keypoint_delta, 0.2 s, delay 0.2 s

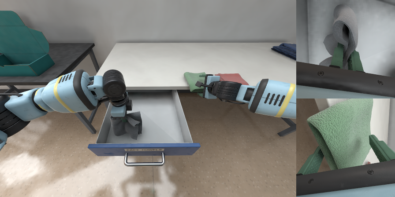R 315 377 480, -2 53 85, 0 -85 53, 95. L -112 413 272, 0 100 1, -1 -1 100, 11. Base. Head 0 46. Camera 1183, 0 72 70, 100 0 0

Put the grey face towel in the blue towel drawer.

L500513527500502482500499493 B500500500 E500500
